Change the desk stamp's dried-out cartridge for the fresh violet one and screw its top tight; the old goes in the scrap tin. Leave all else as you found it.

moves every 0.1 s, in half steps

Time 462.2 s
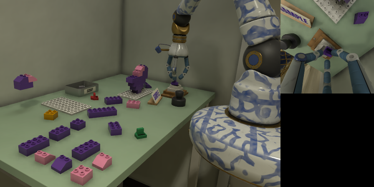C517 R545560513500600500537500593026t500479646i519510647m482511646e565448451

R500512500
R500512500
R500510500
R500506500
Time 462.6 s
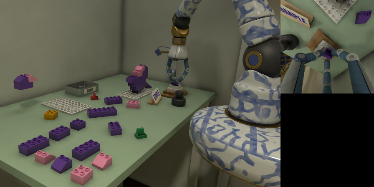C517 R545562513500600500537500593026t500479646i519510647m482511646e565449452

hold
R500502500
hold
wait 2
Rt500505500i495498500m504498500
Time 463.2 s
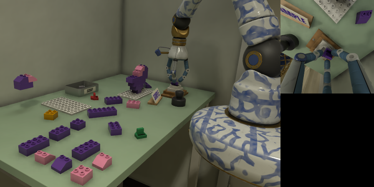C517 R545562513500600500537500593026t500479646i519510647m482511646e565449452

hold
Rt500505500i495497500m504498500
Rt500505500i495497500m504498500
Rt500505500i495497500m504498500
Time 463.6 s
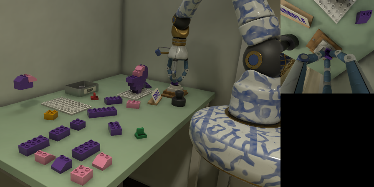C517 R545562513500600500537500593016t500484647i514508647m485509646e565449452

Rt500505500i495497499m504497500
Rt500505500i495497499m504497500
Rt500501500i499499500m501500500
Rt500507496i489494494m510495494
